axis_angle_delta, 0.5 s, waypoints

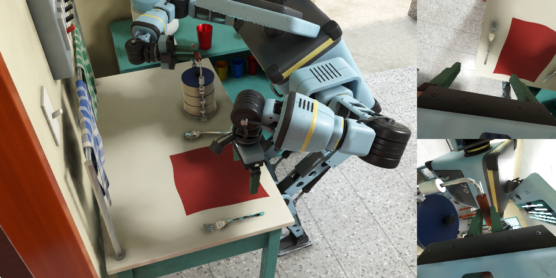R 380 -116 372, -93 38 0, 0 0 100, 17. L 395 431 344, 0 0 -100, 0 -100 0, 110. Base. Camera 662 1095 1145, -18 -70 -69, -96 28 -3

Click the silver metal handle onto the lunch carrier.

right position: 0.0 0.0 -0.9; rotation: 0.06 0.99 0.11 0.4; gripper: 0.0
left position: 0.0 0.0 0.0
